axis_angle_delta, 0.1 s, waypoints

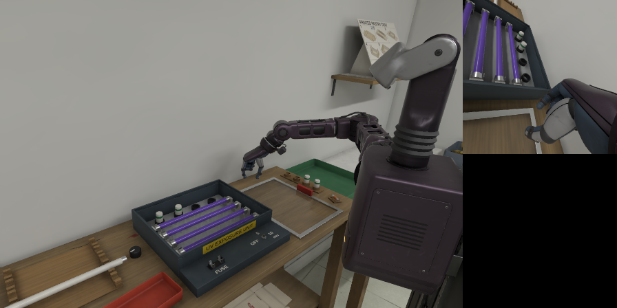R 463 -365 104, 0 0 -100, 92 40 0, 20, tips 12 17 105, 13 62 106, 6 36 62, -8 34 56, -18 33 50. Base. Camera 149 582 591, 36 -85 -38, -91 -40 4

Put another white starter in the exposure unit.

position: -6.2 -8.4 -0.1; rotation: 0.02 0.01 -1.00 8.5; gripper: 2.0; thumb: 0.0 0.0 0.0; index: 0.0 0.0 0.0; middle: 0.0 0.0 0.0; ring: 0.0 0.1 -0.1; little: 0.0 0.0 0.0
base: 0.0 0.0 0.0
